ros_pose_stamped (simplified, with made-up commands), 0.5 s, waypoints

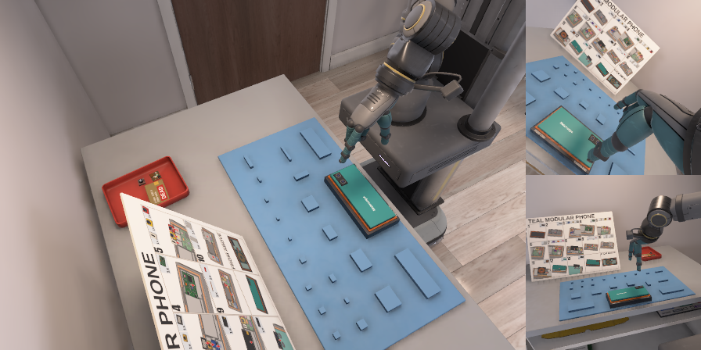R 351 198 971, 0 12 -99, 100 0 0, 54, tips 13 -6 104, 13 85 105, 5 37 62. Base. Camera 684 509 1490, -23 -54 -81, -89 45 -4
pose: {position: {x: 0.3507, y: 0.1982, z: 0.9711}, orientation: {x: -0.707, y: -0.705, z: -0.043, w: 0.043}}
gripper: {position: 0.0540}
thumb: {thumb_x: 0.0130, thumb_y: -0.0056, thumb_z: 0.1045}
index: {index_x: 0.0128, index_y: 0.0849, index_z: 0.1051}
middle: {middle_x: 0.0052, middle_y: 0.0370, middle_z: 0.0620}
base: {forward: 0.0000, left: 0.0000, turn_left: 0.000}

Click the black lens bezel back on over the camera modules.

finished: true
